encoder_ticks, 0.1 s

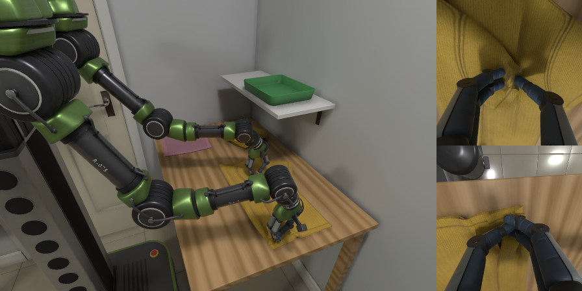R joints 15 20 83 9 -76 164, 595 -346 808, -21 1 -98, -98 -3 21, 0, tips 0 1 142, 12 -1 145, -12 -1 145. L joints -23 35 56 -18 -55 -151, 693 -14 801, 0 0 -100, 100 -1 0, 15, tips 0 17 145, 12 -15 146, -12 -15 147. Torso joints 600. Base. Camera 269 -746 1457, 27 81 -52, 94 -33 -3
2215,2275,2993,2145,1182,3909,0,0,1,142,12,-1,145,-12,-1,145,1781,2444,2690,1840,1425,327,15,0,17,145,12,-15,146,-12,-15,147,600,0,0,2048

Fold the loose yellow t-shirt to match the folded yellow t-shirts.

2215,2275,2993,2145,1182,3909,0,0,31,118,12,-27,126,-12,-27,127,1780,2437,2701,1840,1421,327,6,0,13,145,12,-10,146,-12,-9,146,600,0,0,2048
